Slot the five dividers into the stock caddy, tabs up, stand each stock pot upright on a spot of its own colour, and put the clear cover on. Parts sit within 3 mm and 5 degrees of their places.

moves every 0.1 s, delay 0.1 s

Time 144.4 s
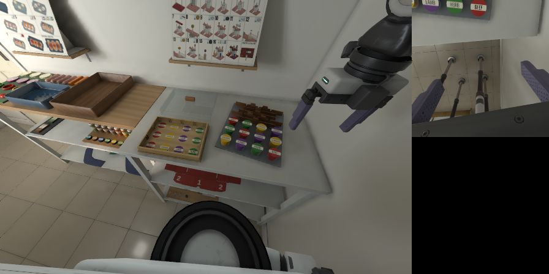C549 R569559310500600500600500494110e584542232

hold
B505501500
B518502500
B534504500
B543505500
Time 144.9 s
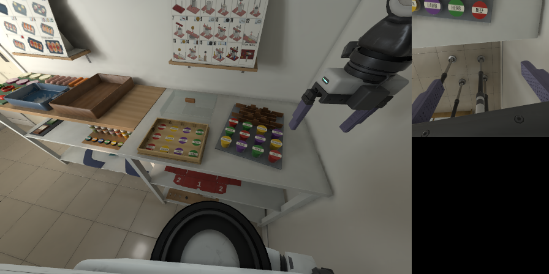C549 R569558310500600501600500494110e584542231

B543506500
B533504500
B516502500
hold
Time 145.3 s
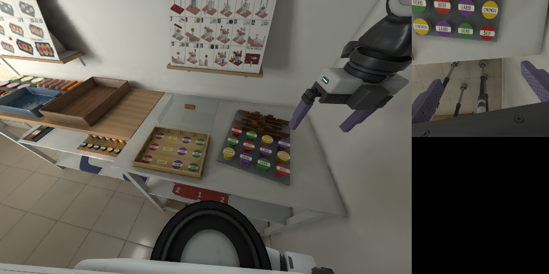C549 R569559310500600500600500494110e584542230

hold
hold
hold
hold
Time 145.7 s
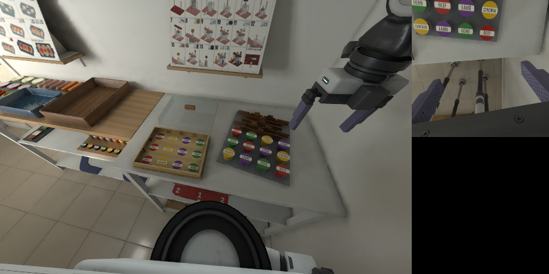C549 R569559310500600500600500494110e584542232

hold
R501504505500497500460e498495500
R502510512500493500460e497492502
R504518521500488500460e500495509
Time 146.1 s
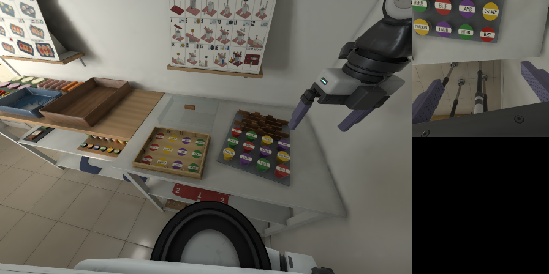C549 R569560311500600500600500497110e584541232

R505524528500484500460e501496515
R506528533500482500460e505503522
R507528534500481500460e509513527
R507529534501480500460e510518530
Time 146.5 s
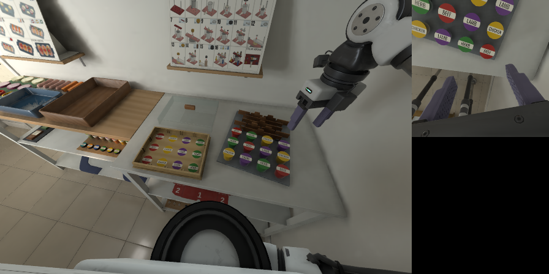C549 R571570323500600500598501520070e585540238

R507529534501480500460e509519530
R506529534501481499460e507518530
R506529534500481499471e503510527
R506529534500480500500e499502526
